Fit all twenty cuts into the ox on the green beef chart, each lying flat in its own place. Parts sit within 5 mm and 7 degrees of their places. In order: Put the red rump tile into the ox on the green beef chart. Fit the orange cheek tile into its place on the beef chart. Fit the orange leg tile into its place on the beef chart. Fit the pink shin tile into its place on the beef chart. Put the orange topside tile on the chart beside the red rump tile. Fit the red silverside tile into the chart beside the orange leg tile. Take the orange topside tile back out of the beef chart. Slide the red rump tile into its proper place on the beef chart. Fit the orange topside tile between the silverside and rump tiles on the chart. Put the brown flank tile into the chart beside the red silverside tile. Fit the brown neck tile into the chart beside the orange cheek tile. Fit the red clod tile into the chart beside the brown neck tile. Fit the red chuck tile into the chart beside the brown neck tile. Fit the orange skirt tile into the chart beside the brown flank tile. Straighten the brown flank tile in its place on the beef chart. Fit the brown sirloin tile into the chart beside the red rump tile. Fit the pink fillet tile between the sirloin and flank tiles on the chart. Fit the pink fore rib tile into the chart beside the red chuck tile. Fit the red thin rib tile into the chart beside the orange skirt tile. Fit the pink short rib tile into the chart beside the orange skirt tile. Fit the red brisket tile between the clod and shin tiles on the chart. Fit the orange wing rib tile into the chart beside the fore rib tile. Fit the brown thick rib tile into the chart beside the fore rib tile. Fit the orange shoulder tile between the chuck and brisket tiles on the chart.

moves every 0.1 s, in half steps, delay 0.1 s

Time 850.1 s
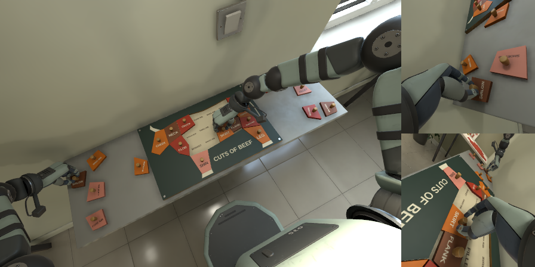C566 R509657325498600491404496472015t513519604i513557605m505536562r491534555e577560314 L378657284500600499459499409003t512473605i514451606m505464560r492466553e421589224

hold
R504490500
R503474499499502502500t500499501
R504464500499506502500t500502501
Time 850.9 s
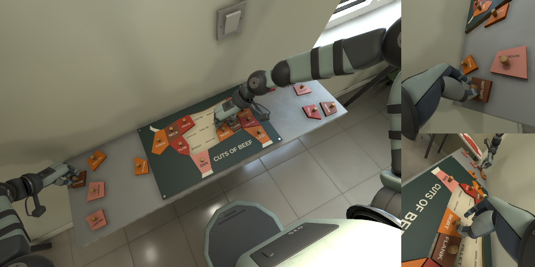C566 R511650326498600492401497488014t513521604i513557605m505536562r491534555e582553311 L378657284500600499459499409003t513473605i513450606m505464560r492466553e421589224

R534496522505560498500
R537498524506564497500
R536500521505564496500
R529504518505558496500
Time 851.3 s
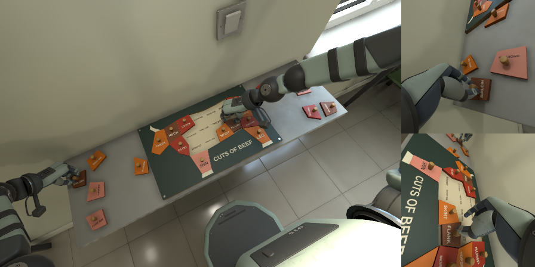C566 R518650331498600497405499532013t513521604i513557605m505536562r491534555e586548307 L378657284500600499459499409003t514472605i513450606m505464560r492466553e421589225

R520508513504548497500 Lt499497499
R513510509503532499500e487500500
R507508504501518498500e491506504
R504506500501508498500e491506504
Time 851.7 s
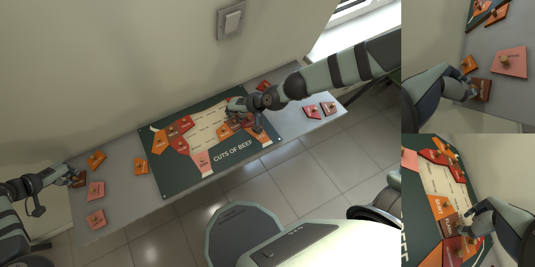C566 R520652333499600499417500555013t513521604i513557605m505536562r491534555e584547307 L378657284500600499459499409003t513473605i513450606m505464560r492466553e421589225

Re492504503
R504500497
hold
R503500499
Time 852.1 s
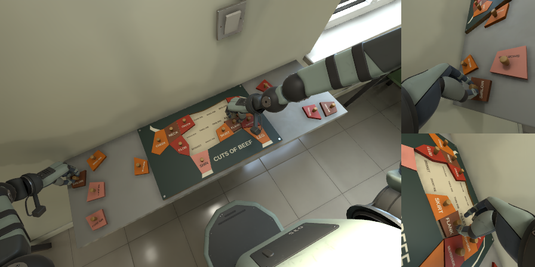C566 R521652333500600499417500556013t513521604i513557605m505536562r491534555e583547307 L378657284500600499459499409003t513473605i513450606m505464560r492466553e421589225

R503506499
R504518497499500502500t500499500i500499500
R504524497t500503500i500496500
R504524500t500504500i500495500
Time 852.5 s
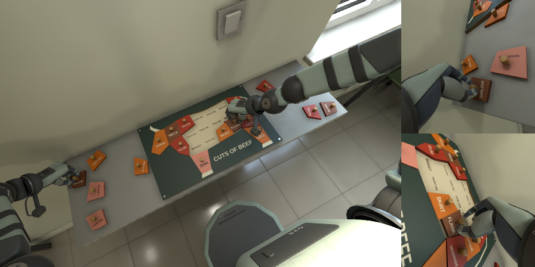C566 R521655333499600499417500556013t513521604i513557605m505536562r491534555e583548308 L378657284500600499459499409003t513473605i513450606m505464560r492466553e421589225

R503516499i500494500
R503506499t500504500i501494500
Rt500504500i501494500
Rt500504500i501494500
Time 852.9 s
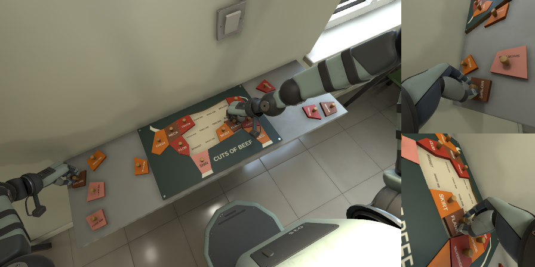C566 R521657333499600499417500556005t513525604i513550606m505536562r491534555e582551309 L378657284500600499459499409003t513473605i513450606m505464560r492466553e421589225

Rt500502500
Ri500497499m500500499r500500499
R504500497
R505500496m500500498r500500498
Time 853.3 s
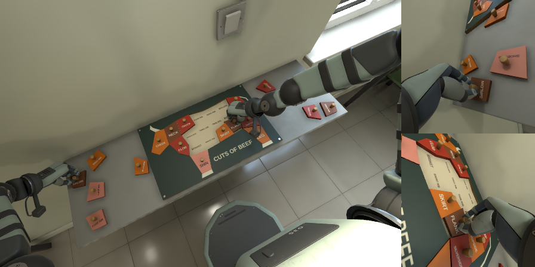C566 R521657333499600499417500556004t513525605i513548606m505536562r491534555e582551309 L378657284500600499459499409003t513473605i513450606m505464560r492466553e421589225

R506500492
R507500490
R506500492
R506500494
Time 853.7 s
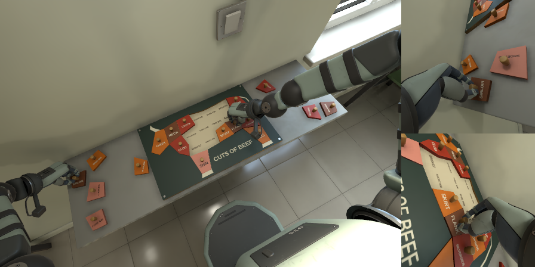C566 R521657332499600499417500556004t513526605i513549606m505536560r491534553e583550309 L378657284500600499459499409003t513473605i513450606m505464560r492466553e421589225

hold
hold
Rm500500499 L505494498
Rt500501500i500499500 L505474498e501492507
Rt500499500i500501500m500500501 L509454500e503480506
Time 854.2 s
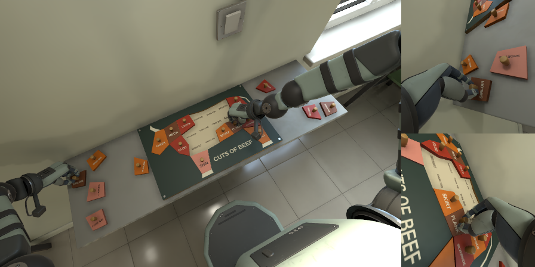C566 R522657331499600499417500556004t513526605i513549606m505536560r491534553e583550309 L378657284500600499459499409003t513473605i513450606m505464560r492466553e421588224

Rm500500501 L519446508
Rt500499500i500501500 L531452514
Rt500498500i500501500 L550468522500498500500
R501498498t500498500i500502500 L569480532501496498500
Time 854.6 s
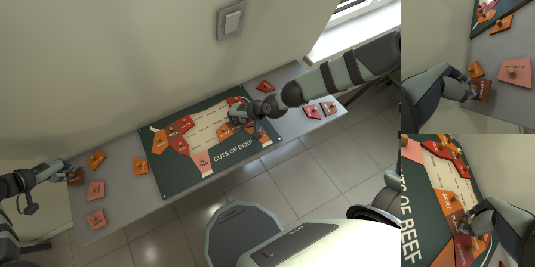C566 R522657331499600499417500556006t512525605i513550606m505537561r491534553e583550309 L382647286500600499459499409003t513473605i513450606m505464560r492466553e421582221

R501496498t500495500i499507500 L585488540
R503492499t500495500i499510499m500500501r500500501 L595494548500498500500
R503480499t500497500i499507500 L599496552500498500500
R504470500t501500500i500503500r500500502 L602498551500498500500
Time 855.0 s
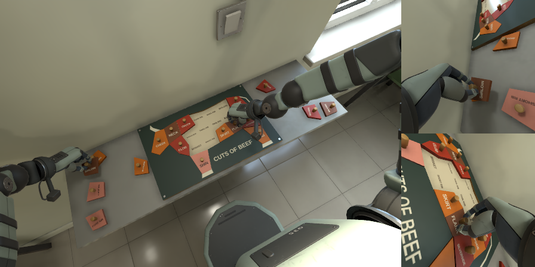C566 R522656331499600499417500556014t512520605i513557605m505537561r491534554e583549308 L400645295500600499461499408003t513473605i513450606m505464560r492466553e421581216

R506468501500502500500t500501500m500500501 L603498550500496500500e501508514
R512472504 L600498551
R524480510500502500500 L598498550501498498500
R541488521500504500500 L598498550501498498500
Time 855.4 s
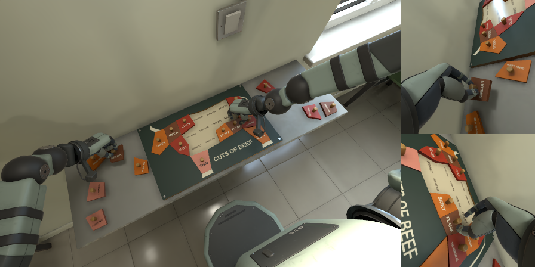C566 R523650332500600499418500557014t512521605i513558606m505536562r491534555e587545305 L420645306500600499463499407003t513473605i513450606m505464560r492466553e421581219

R559494534500504500500 L600498551
R575498542500506500500 L600498551500498500500
R586500548500506500500 L600498551500496500500
R591500550500506500500 L600498551e524502562
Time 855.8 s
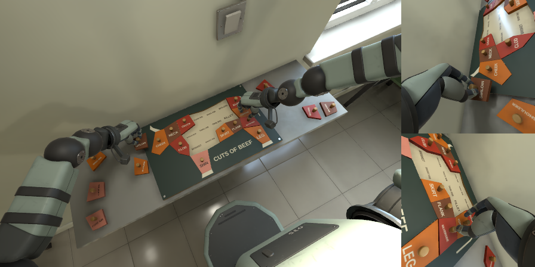C566 R536650339500600499420500560014t512521605i513558606m505536562r491534555e599546305 L441645317501600499464499407003t513473605i513450606m505464560r492466553e425579229

R593500551500504500500 L598498550
R595498552500504500500 L596500549500498500500
R595498552500506500500 L596498549
R593498551500506500500 L596498549502496501500
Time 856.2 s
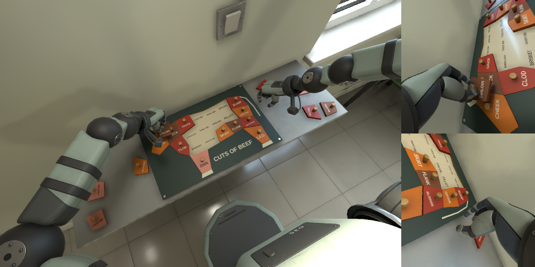C566 R555650351499600499422500563014t512521605i513558606m505536562r491534555e612549303 L461645327501600499466499406003t513473605i513450606m505464560r492466553e432579243

R593498551500506500500 L596498550e555502572
R593498551501506498500 L596498549501498498500e560504570
R590498552503506499500 L596498549501498498500e567504569
R588498551502506501500 L595498548500496500500e574504566
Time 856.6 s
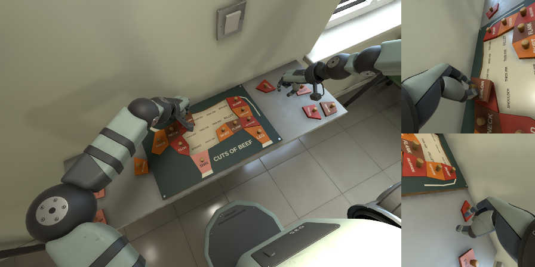C566 R574650362500600499425500566014t512521605i513558606m505536562r491534555e621553302 L482645338501600499468499405003t513473605i513450606m505464560r492466553e444579257

R582500546500506500500 L595498548e582506564
R571504537 L595498548502498501500e586508556
R551510527501504498500 L586500543503498499500
R532514517 L572506536
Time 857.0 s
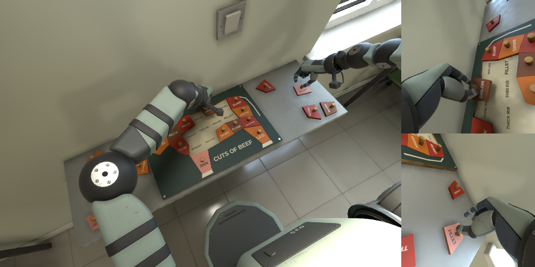C566 R591651372499600499427500568014t512521605i513558606m505536562r491534555e626559303 L502645349501600499469499405003t513473605i513450606m505464560r492466553e461580269

R514516507 L550514524500498500500
R504514502500502500500 L533522515500498500500
R501508498 L517524507
R499500497 L506522501
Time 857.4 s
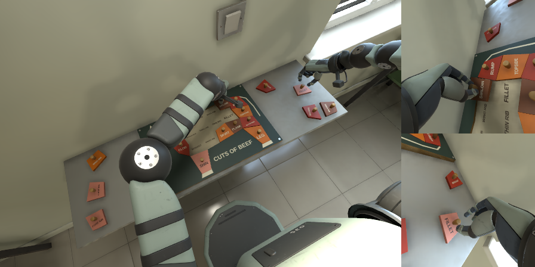C566 R594654374500600499428500570014t512521605i513558606m505536562r491534555e626561304 L512649354501600499471499404003t513473605i513450606m505464560r492466553e470583273

L499514497
hold
hold
hold
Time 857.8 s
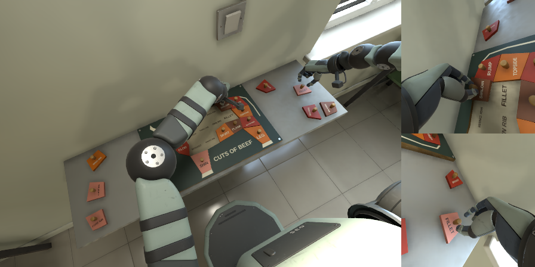C566 R594655374500600499428500570014t512521605i513558606m505536562r491534555e626561304 L513652354501600499471499404003t513473605i513450606m505464560r492466553e470584274

hold
hold
R496498495 L496498495
hold
L496498495
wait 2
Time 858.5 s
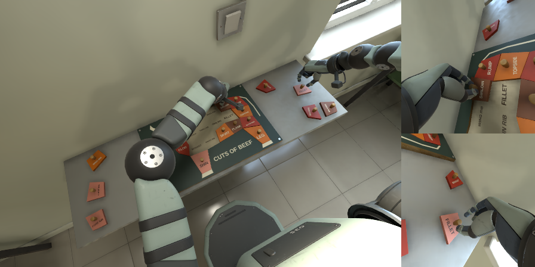C566 R594655374500600499428500570014t512521605i513558606m505536562r491534555e626561304 L512652354501600499471499404003t513473605i513450606m505464560r492466553e470584273

R500498496
R500508496 L499500497502502501500
R500518496503500499500t500503500i500497500 L501500498502506501500
R500522496t500506500i500493500 L499502497
